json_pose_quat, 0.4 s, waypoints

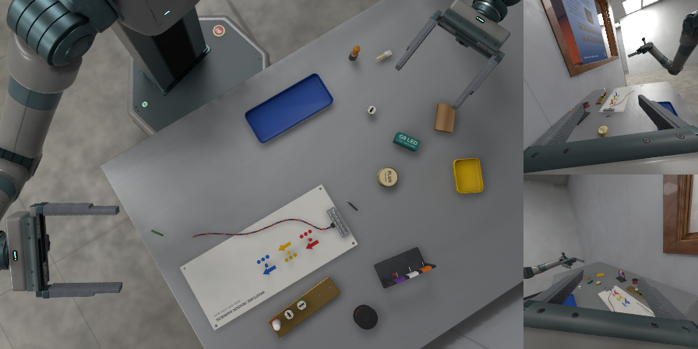R 395 -448 1110, 72 69 -7, 65 -70 -29, 128. L 606 207 1016, 8 -99 -13, -99 -6 -9, 128. Base. Camera 560 -251 1892, -8 10 -99, 73 69 0
{"right": {"position": [0.395, -0.448, 1.110], "rotation": [0.346, -0.713, -0.169, -0.586], "gripper": 0.128}, "left": {"position": [0.606, 0.207, 1.016], "rotation": [0.425, 0.527, -0.536, 0.504], "gripper": 0.128}, "base": [0.000, 0.000, 0.000]}

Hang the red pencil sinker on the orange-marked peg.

{"right": {"position": [0.390, -0.453, 1.110], "rotation": [0.346, -0.711, -0.169, -0.588]}, "left": {"position": [0.601, 0.202, 1.019], "rotation": [0.424, 0.527, -0.537, 0.504]}, "base": [-0.056, -0.033, -0.138]}
